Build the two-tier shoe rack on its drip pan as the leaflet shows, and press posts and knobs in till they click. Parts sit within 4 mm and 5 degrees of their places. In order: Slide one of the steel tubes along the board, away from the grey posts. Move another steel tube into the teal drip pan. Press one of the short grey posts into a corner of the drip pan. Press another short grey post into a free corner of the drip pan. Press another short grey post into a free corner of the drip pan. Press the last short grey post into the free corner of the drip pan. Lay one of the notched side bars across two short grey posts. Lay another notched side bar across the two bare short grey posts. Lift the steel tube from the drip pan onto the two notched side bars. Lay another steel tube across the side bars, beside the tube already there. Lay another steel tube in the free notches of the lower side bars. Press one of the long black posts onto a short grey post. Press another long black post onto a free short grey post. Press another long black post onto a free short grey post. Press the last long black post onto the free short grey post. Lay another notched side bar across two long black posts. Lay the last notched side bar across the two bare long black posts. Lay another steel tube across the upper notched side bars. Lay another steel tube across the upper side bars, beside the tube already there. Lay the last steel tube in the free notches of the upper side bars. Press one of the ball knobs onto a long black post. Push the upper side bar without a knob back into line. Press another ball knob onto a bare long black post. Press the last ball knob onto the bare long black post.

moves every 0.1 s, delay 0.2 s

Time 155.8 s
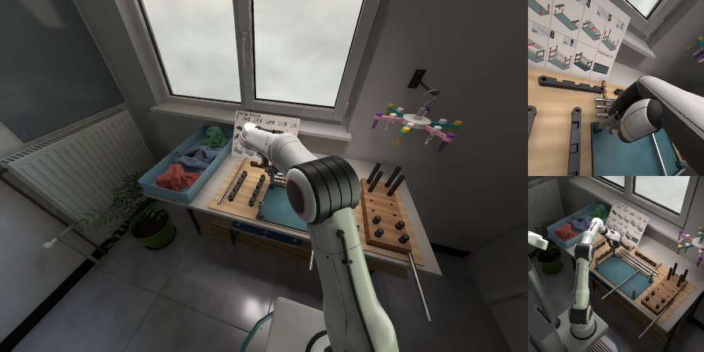C543 R511649420501600500575499566011t522550677i533583678m509582678r486561579l469559572e525557302

hold
R502498499
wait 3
R501502498501500499500
R501505497502500498500
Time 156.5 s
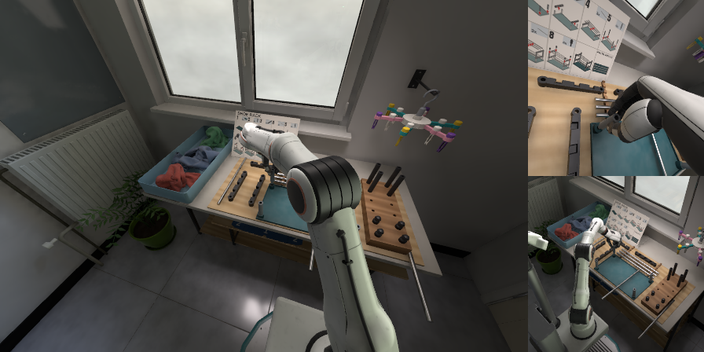C543 R511649420501600500575499566011t522550677i533583678m509582678r486561579l469559572e526557302

R500507497
R501506498
hold
R501500499
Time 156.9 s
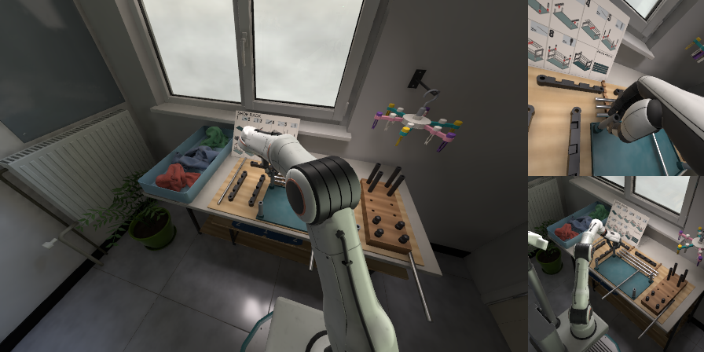C543 R511652420503600501575497566011t522550677i533583678m509582678r486561579l469559572e525557302

hold
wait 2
R501504499t501515495i499493497m499492496r500500501
R501509499t502520493i498490496m499490495
R501513499r500501500
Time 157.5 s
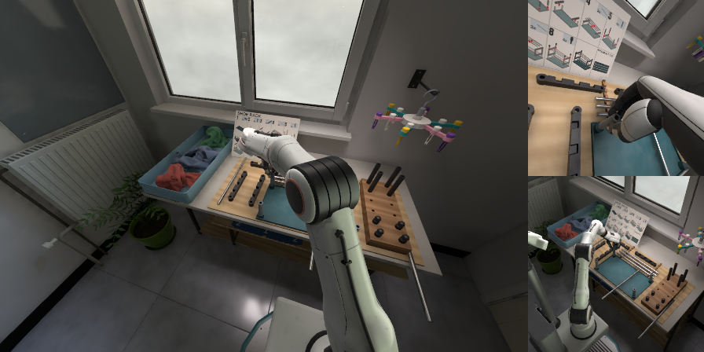C543 R511652420503600501575497566011t522550677i533583678m509582678r486561579l469559572e525557302

R501512498m500489496
R501512498
R501516498t503522493i498489497m500489495
R501516498t503526491m499488495
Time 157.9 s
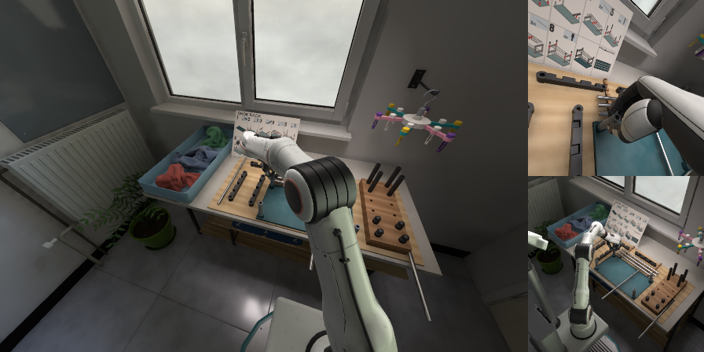C543 R511656421503600502575496566010t521551676i533582677m509581677r486561580l469559572e525558304

R501514498t503530489i498488496m499487494
R502509498
R502504498
R502499498
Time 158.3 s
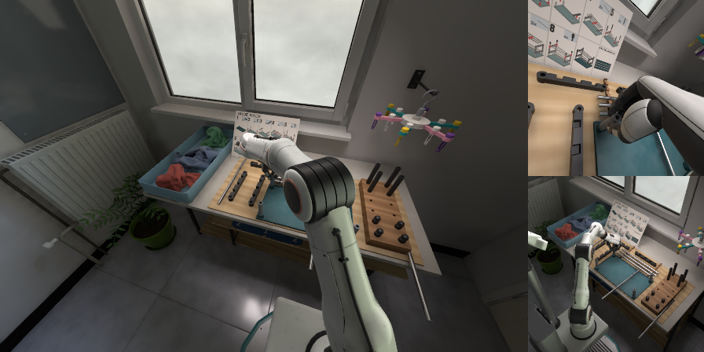C543 R511657421503600503575496566009t521550676i534581677m508581677r486561580l469559572e524558304

R502496498
R502495498
hold
hold
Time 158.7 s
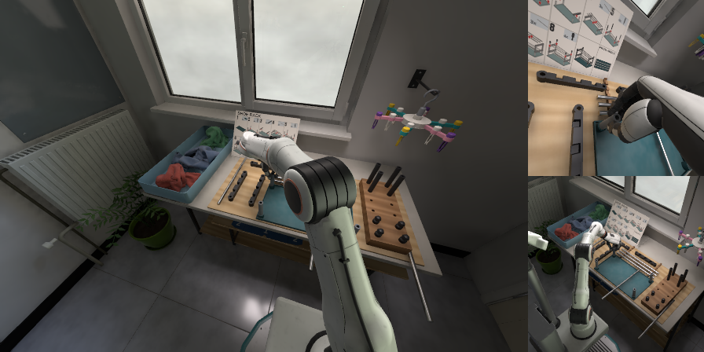C543 R511656420503600501575497566009t521551676i534581678m508581677r486561580l469559572e525558303

R502497499t501515496i498493498m500493497
R502498499t499500500i500499500m500499500
Rt500499500i500501500m500501500
Rt500499500i500502500m500502500
R501499498t500499499m500502499
Rt500499500i500503500m500503500
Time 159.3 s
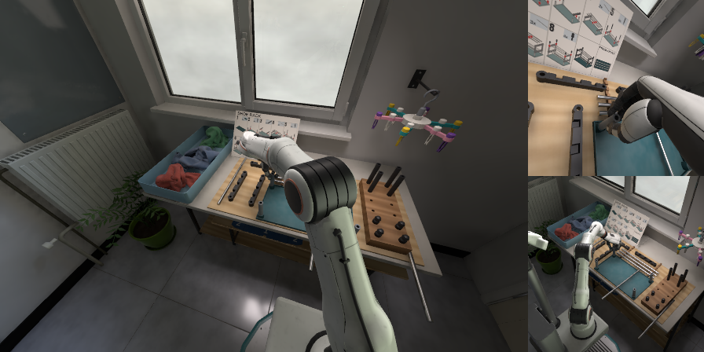C543 R512656420503600501575497566014t522548677i534583678m508582678r486561580l469559572e525558303

R500498498t500492499i500509499m500509500r500497504l501498504
R500494499t500490500i500511500m500510501r500498504l500498504
R500482499t500493500i500507500r500498509l501498508
R500470499t500498500r500498507l501498506
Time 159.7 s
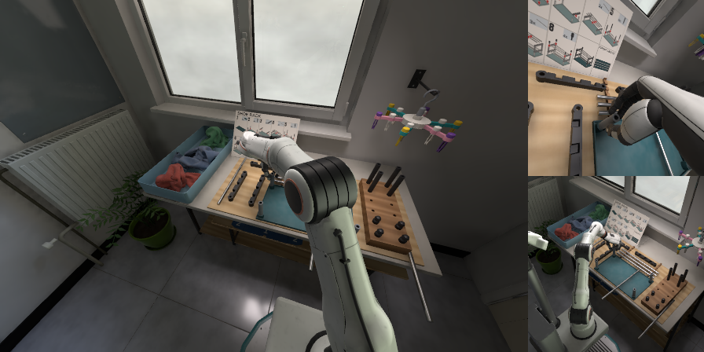C543 R511655420503600501575497566029t521540676i534592677m508591678r486559583l469557575e525558303

R499462498500497500500r500500505l500500504
R498462498499493500500m501501500r500500503l500500502
R496476498499486501500r500500503l500500503
R495491497499480501500
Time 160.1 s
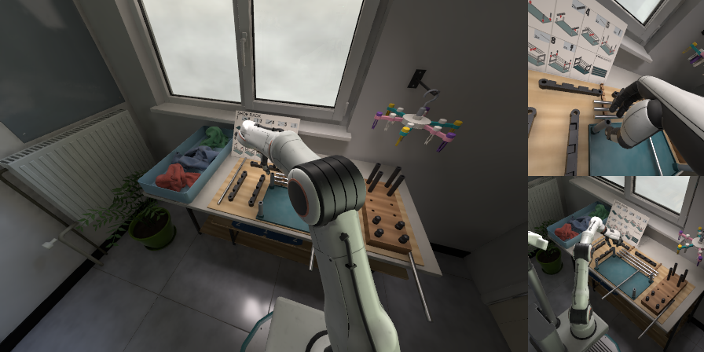C543 R511641420503600501572497569034t521538676i534594678m509594678r486558591l469556582e526554299

R493503496500476500500r500499502
R492509497500473500500l501500501
R491512496500472501500
R492512496501472502500
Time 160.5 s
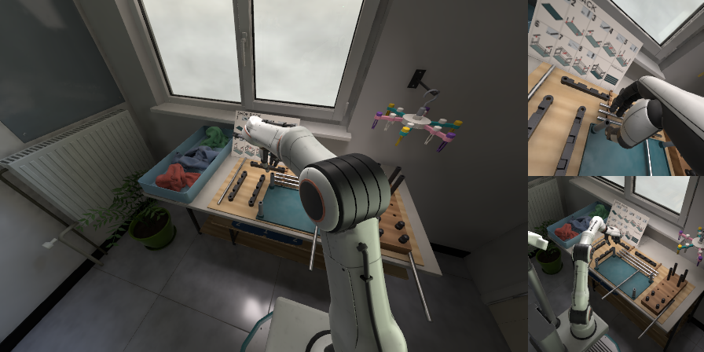C543 R507641419504600500543498590034t521538676i534594678m509594678r486557594l469556584e530549293

R492511496501472502500
R493511497500473501500
R494509498500478501500
R496507498501483502500
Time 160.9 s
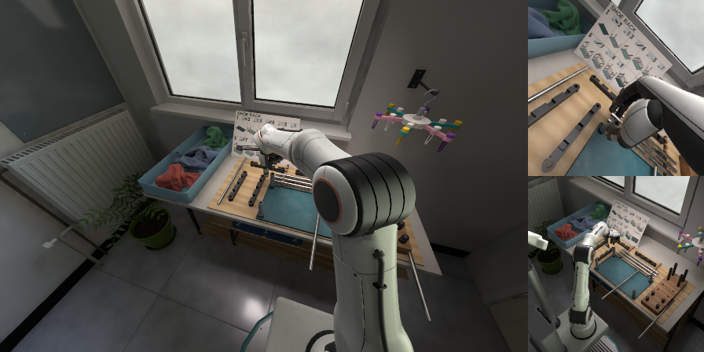C543 R503647418503600500502500600034t521538676i534594678m509594678r486557594l470556585e534547291

R497506497501486502500
R497505497500486501500
R496506498500486501500
R496506498500486501500
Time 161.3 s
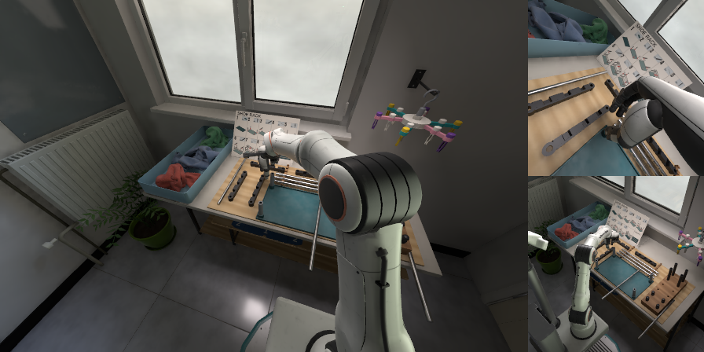C543 R501650417502600501478500598034t521538676i534594678m509594678r486557594l470556585e536547292

R496506498500486501500
R496506498500486501500
R496508498499483501500
R494509497499479501500
